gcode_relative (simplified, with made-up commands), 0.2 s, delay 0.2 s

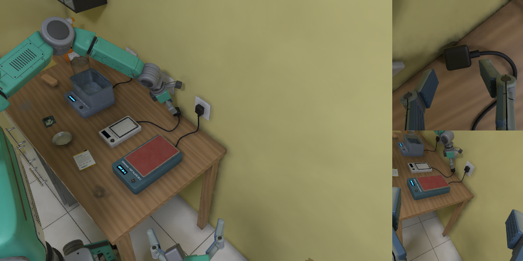R 372 -318 407, 44 86 -27, 90 -42 12, 116. L 692 323 75, 43 -1 -90, -20 -98 -8, 55. Base. Camera 225 -530 965, 40 55 -73, 85 -53 6

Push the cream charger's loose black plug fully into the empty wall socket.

T2 G91 G1 X4.3 Y0.2 Z-8.9
